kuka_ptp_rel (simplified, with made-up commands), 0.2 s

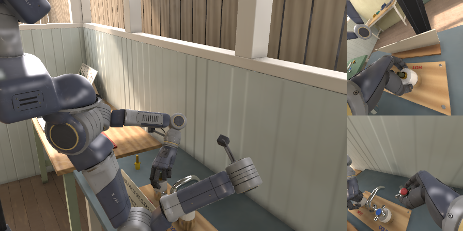R joints 53 30 -9 89 60 -97 -2, 481 -347 220, 8 71 -70, 99 -11 0, 12, tips 15 28 124, 15 65 125, 6 45 62, -10 43 55, -22 42 51. L joints -15 64 -50 25 74 -102 -124, 470 -50 83, 0 0 -100, 93 36 0, 45, tips 15 -17 124, 24 -78 125, 6 -77 125, -10 -40 63, -21 -40 56. Torso joints 709. Base. Camera -198 -841 740, 64 69 -35, 73 -68 0

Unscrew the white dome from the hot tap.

R: GRIP(0.2)
L: PTP_REL {A1 0.09, A2 -0.14, A3 0.23, A4 -0.03, A5 0.04, A6 0.36, A7 0.50}
L: GRIP(30.0)
L: SET_thumb({thumb_x -0.2, thumb_y -2.8, thumb_z -2.1})
L: SET_index({index_x 0.2, index_y 2.5, index_z -1.1})
L: SET_middle({middle_x 0.0, middle_y 2.7, middle_z -1.1})
L: SET_ring({ring_x 0.0, ring_y 0.1, ring_z -1.2})
L: SET_little({little_x 0.1, little_y -1.0, little_z -0.8})
